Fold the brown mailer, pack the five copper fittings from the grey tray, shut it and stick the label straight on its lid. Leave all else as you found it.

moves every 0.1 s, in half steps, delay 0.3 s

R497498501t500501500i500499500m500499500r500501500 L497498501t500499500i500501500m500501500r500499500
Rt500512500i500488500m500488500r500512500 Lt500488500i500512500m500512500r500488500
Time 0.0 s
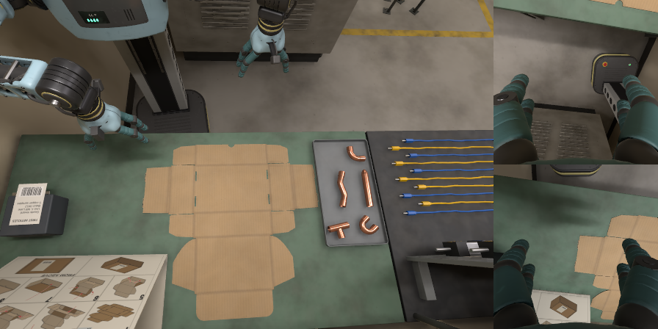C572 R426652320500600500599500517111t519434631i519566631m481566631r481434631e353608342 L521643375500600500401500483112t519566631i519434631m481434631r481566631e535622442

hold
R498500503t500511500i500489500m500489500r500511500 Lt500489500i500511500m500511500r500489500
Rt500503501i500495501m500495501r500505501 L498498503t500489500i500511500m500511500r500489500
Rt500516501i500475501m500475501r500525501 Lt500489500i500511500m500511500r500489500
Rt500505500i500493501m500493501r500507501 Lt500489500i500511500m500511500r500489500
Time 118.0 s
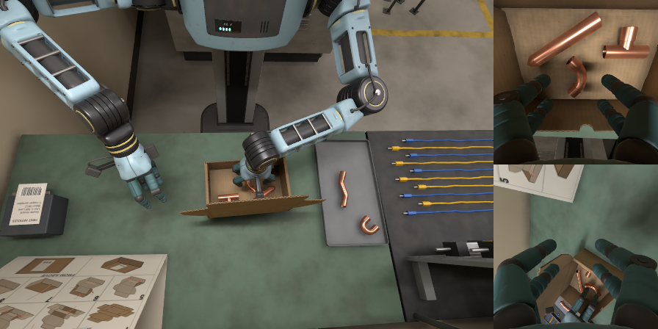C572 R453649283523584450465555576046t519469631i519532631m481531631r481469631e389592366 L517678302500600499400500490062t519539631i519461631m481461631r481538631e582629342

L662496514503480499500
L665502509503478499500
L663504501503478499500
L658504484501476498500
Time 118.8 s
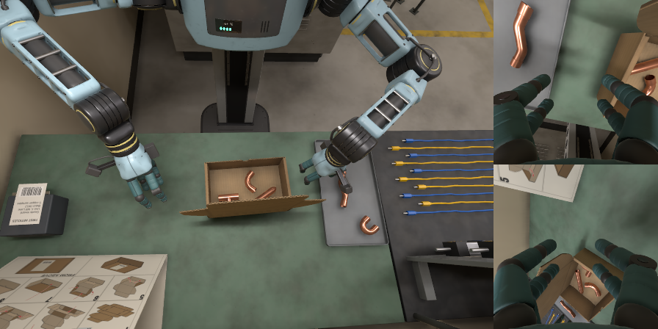C572 R453649283523584450465555576046t519469631i519532631m481531631r481469631e389592366 L566668302499600500405499467062t519539631i519461631m481461631r481538631e615622359

L620510395499470497500
L609508398497472498500
L598508408493474496500
L587508419491476495500
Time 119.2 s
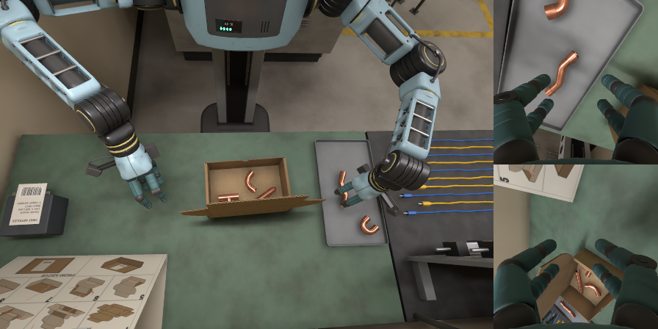C572 R453649283523584450465555576046t519469631i519532631m481531631r481469631e389592366 L590669287499600501413500451062t519539631i519461631m481461631r481538631e616620360

L562504444491484495500
L531500472494492494500
hold
hold
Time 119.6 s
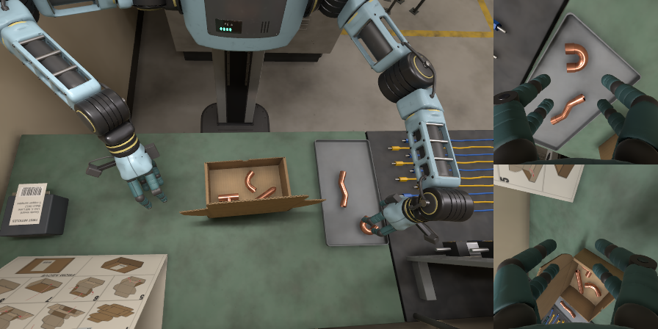C572 R453649283523584450465555576046t519469631i519532631m481531631r481469631e389592366 L608671270499600499422499438062t519539631i519461631m481461631r481538631e604617348

L499500502498500499500
hold
hold
L498530499497500498500t499497500i500502500m500502500r500498500
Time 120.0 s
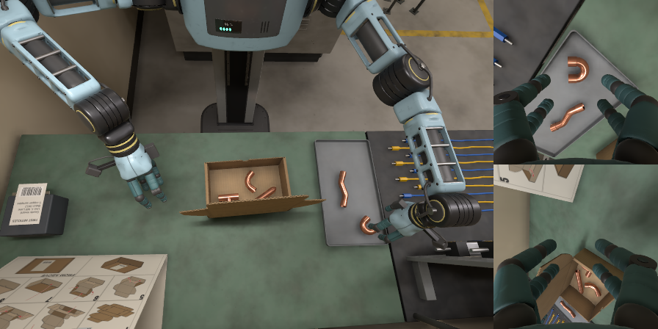C572 R453649283523584450465555576046t519469631i519532631m481531631r481469631e389592366 L610671267501600497423499436062t519539631i519461631m481461631r481538631e599615345

L498562496492500498500t499496500i500505500m500505500r500495500
L499584495490500497500t500499500i500501500m500501500r500499500
L499588497490500497500t500495500i500508499m500507499r500492499
L500576500490500497500t500500501i500499500m500499500r500501500
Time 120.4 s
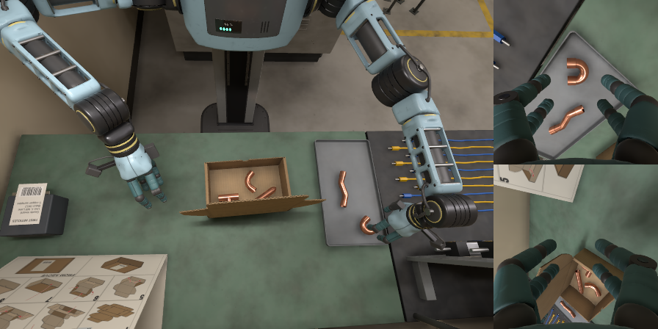C572 R453649283523584450465555576046t519469631i519532631m481531631r481469631e389592366 L610674267501600496423499436060t519538631i519462631m481462631r481538631e599615345

L501556503492500498500i500499500m500499500
L500532504t500502500
hold
hold
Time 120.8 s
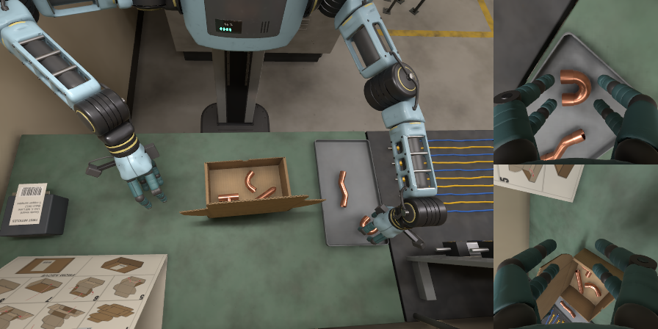C572 R453649283523584450465555576046t519469631i519532631m481531631r481469631e389592366 L610689265503600491423497436053t518535631i519466631m481466631r481534631e597622345

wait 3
L497498505
hold
L497496505
hold
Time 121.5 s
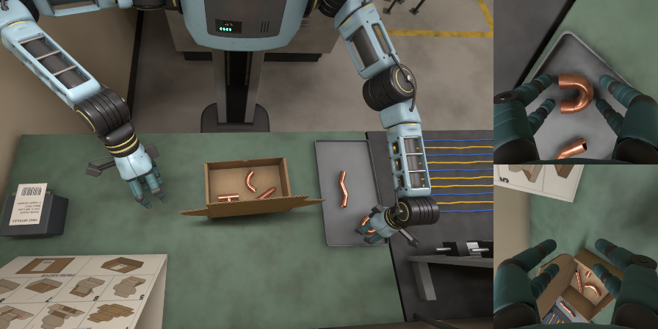C572 R453649283523584450465555576046t519469631i519532631m481531631r481469631e389592366 L610692265504599490423496436057t518536631i519464631m481464631r481536631e597624346

hold
L500498504
hold
Lt500495500i500505500m500505500r500495500
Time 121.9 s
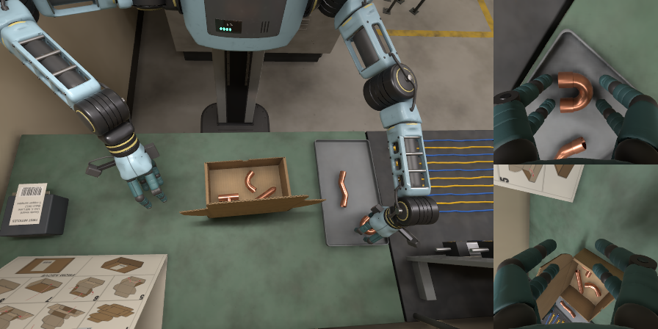C572 R453649283523584450465555576046t519469631i519532631m481531631r481469631e389592366 L610692265504599490423496436057t518536631i519464631m481464631r481536631e598624346

hold
Lt500495500i500505500m500505500r500495500
Lt500495500i500505500m500505500r500495500
Lt500495500i500505500m500505500r500495500
Lt500495500i500505500m500505500r500495500
Lt500495500i500505500m500505500r500495500
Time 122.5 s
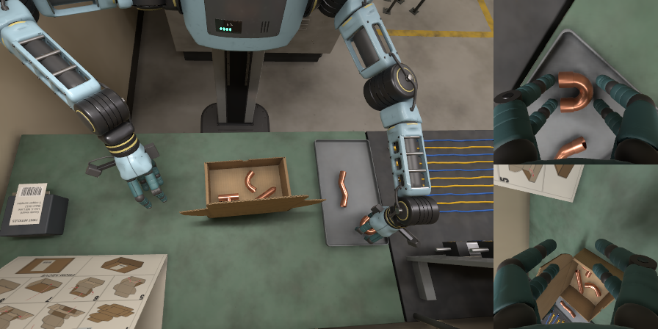C572 R453649283523584450465555576046t519469631i519532631m481531631r481469631e389592366 L610692266504599490423496436048t518532631i519468631m481468631r481532631e598624347

Lt500495500i500505500m500506500r500494500
Lt500495500i500505500m500506500r500494500
Lt500495500i500505500m500506500r500494500
Lt500499500i500502500m500502500r500498500
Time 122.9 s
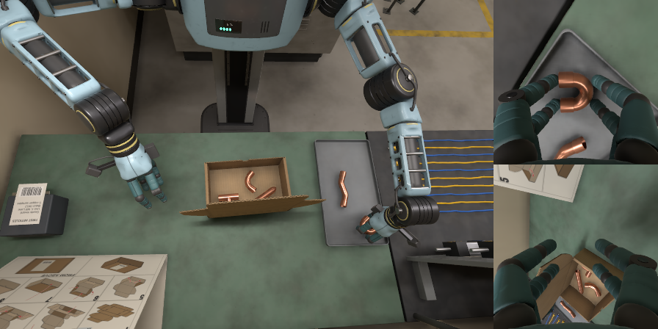C572 R453649283523584450465555576046t519469631i519532631m481531631r481469631e389592366 L610692266504599490423496436037t518526631i519473631m481473631r481527631e598624347

Lt500496499i500507498m500508498r500492498
Lt500492497i500514495m500514495r500486495
Lt500489496i500517494m500518493r500482493
Li500515495m500516495r500483494
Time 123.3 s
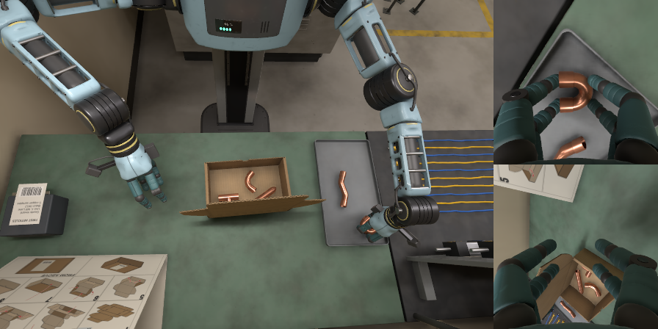C572 R453649283523584450465555576046t519469631i519532631m481531631r481469631e389592366 L610692266503599490423496436031t518522631i519476632m481476632r481524632e598624347

Li500513496
Lm500516495
Li500514496
hold
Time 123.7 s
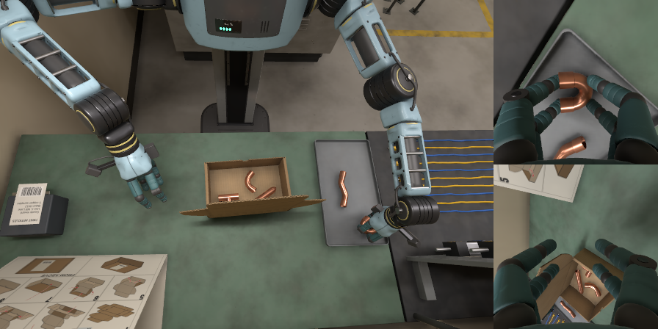C572 R453649283523584450465555576046t519469631i519532631m481531631r481469631e389592366 L610692266503599490423496436026t519521630i519479631m481478631r481522631e598624347

hold
L499472506502500501500
L496420507510502503500
L478392524514506504500t500494499
L450402551516514505500t500494499i500510496m500511496r500490497
L426430584512522503500t500505503i500494503m500494504r500507504
L425460585508524502500t500502503i500496505m500496505r500505505
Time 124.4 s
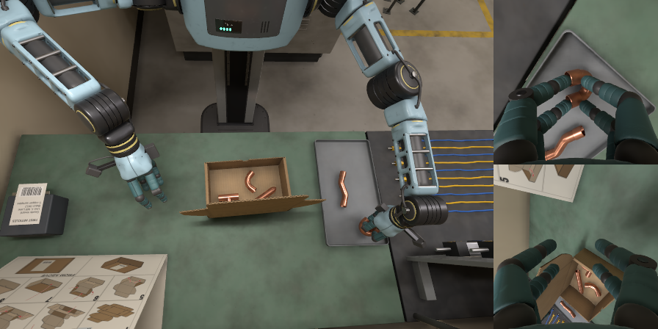C572 R453649283523584450465555576046t519469631i519532631m481531631r481469631e389592366 L609684266502600493423497437008t519513628i519489628m481490628r481510627e599622346

L453482558t500501503i500496505r500504504
L480494525m500501502r500500502
Lt500496501i500504501m500504501r500497501
Lt500495500i500505500m500505500r500496500
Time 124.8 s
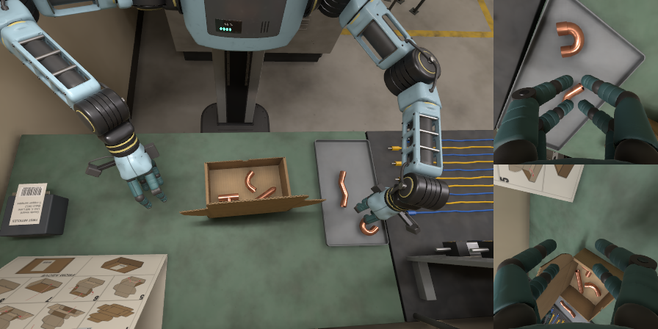C572 R453649283523584450465555576046t519469631i519532631m481531631r481469631e389592366 L598672279501600498416500446010t519514630i519488630m481489630r481512630e611619354

Lt500495500i500506500m500505500r500495500
Lt500494500i500505500m500504500r500495500
Lt500497500i500502500m500501500r500497500
Lt500495498i500508497m500508497r500493497
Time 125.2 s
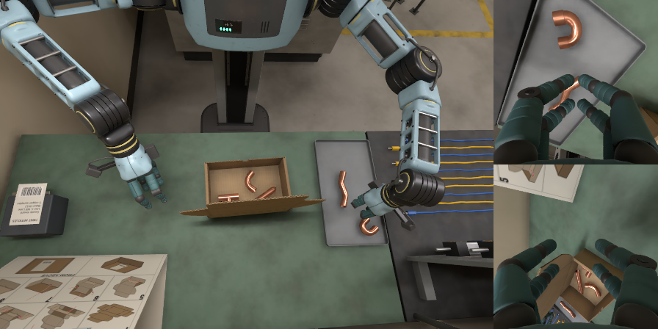C572 R453649283523584450465555576046t519469631i519532631m481531631r481469631e389592366 L596672280500600499415500447002t519510631i519492631m481492631r481509631e612620356

Lt500495498
Lr500494498
Li500507497
L505500496500498500500t500497498i500506497m500506497r500495498
L527506472500492500500t500506500i500496500m500495500r500505500
L550512444498484499500t500521501i500479501m500479501r500520501
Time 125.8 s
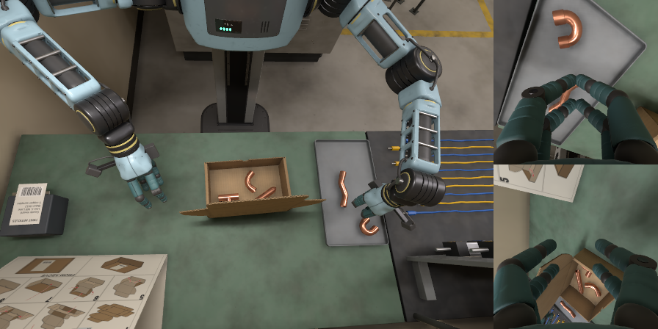C572 R453649283523584450465555576046t519469631i519532631m481531631r481469631e389592366 L596672280500600499415500447000t519506631i519494632m481495631r481507631e612620356

L565514427492480498500t500528500i500470500m500470500r500529500
L564514429489480495500t500524499i500473499m500473499
L544508454489486495500
L520502482i500493499m500493499
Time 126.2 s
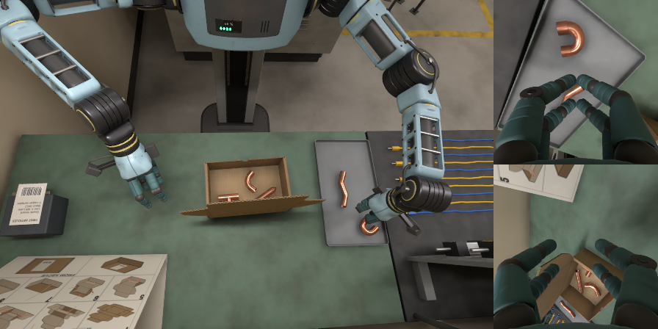C572 R453649283523584450465555576046t519469631i519532631m481531631r481469631e389592366 L601673275500600500417500444006t519513632i519490632m481490632r481512632e608619352

hold
hold
hold
hold
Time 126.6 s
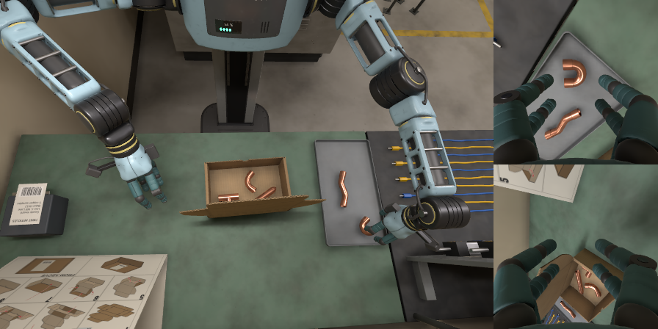C572 R453649283523584450465555576046t519469631i519532631m481531631r481469631e389592366 L609675265501600495423498436056t519536631i519464631m481464631r481536632e598616344

L501506503
L500540504497500498500
L500576504494500499500
L500590504492500498500
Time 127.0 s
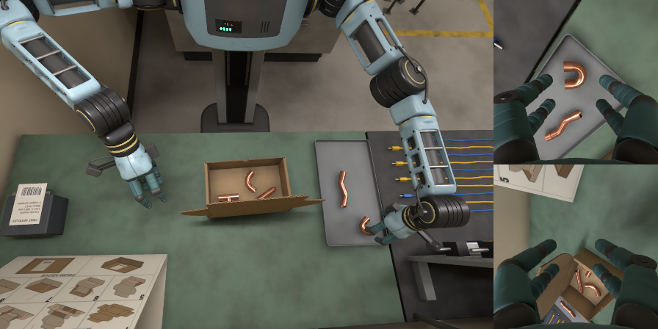C572 R453649283523584450465555576046t519469631i519532631m481531631r481469631e389592366 L609675265502600494423498436057t519537631i519464631m481464631r481536631e598616344

L500578504492500498500
L500548504
L500520504
hold
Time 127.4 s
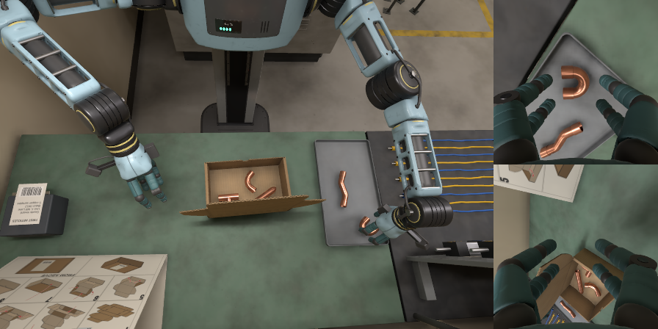C572 R453649283523584450465555576046t519469631i519532631m481531631r481469631e389592366 L610686265503600492423497436057t519537631i519464631m481464631r481536631e597621345

hold
Lt500495500i500505500m500505500r500495500
hold
Lt500495500i500505500m500505500r500495500
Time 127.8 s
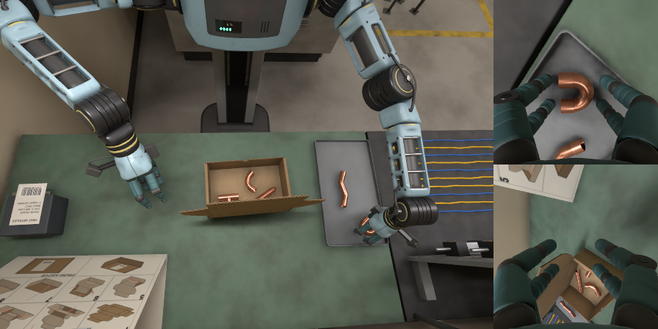C572 R453649283523584450465555576046t519469631i519532631m481531631r481469631e389592366 L610692265504599490423496436057t519537631i519464631m481464631r481536631e597624346

Lt500495500i500505500m500505500r500495500
Lt500495500i500505500m500505500r500495500
Lt500495500i500505500m500505500r500494500
Lt500495500i500506500m500505500r500494500
Lt500495501i500506500m500505500r500494500
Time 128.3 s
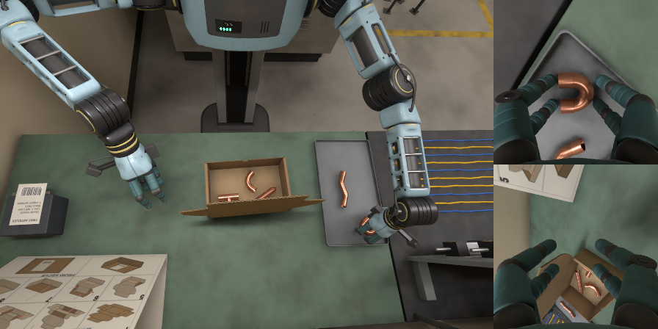C572 R453649283523584450465555576046t519469631i519532631m481531631r481469631e389592366 L610692265504599490423496436046t519531631i519469631m481469631r481532631e597624346

Lt500496501i500506500m500505500r500494500
Lt500495500i500506500m500505500r500494500
Lt500500499i500501500m500502500r500499500
Lt500495498i500507497m500506498r500492497
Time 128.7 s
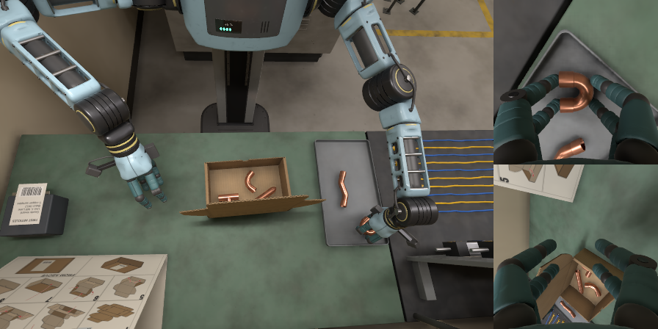C572 R453649283523584450465555576046t519469631i519532631m481531631r481469631e389592366 L610692265504599489423496436033t519524631i519475631m481475631r481525632e597624346

Lt500491497i500514495m500513496r500486495
Lt500487496i500518493m500517494r500481493
Li500516495
Lt500489497
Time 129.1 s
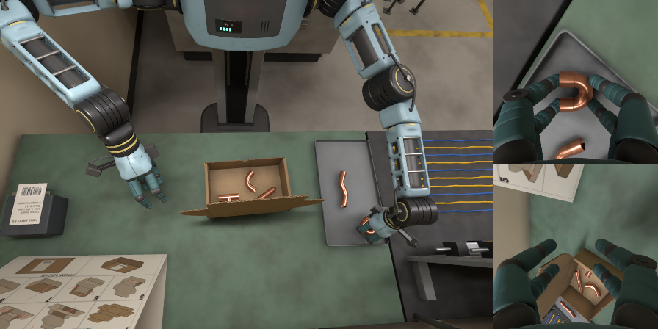C572 R453649283523584450465555576046t519469631i519532631m481531631r481469631e389592366 L610692265504599489423496436031t519524631i519476632m481476631r481524632e597624346

hold
hold
hold
hold
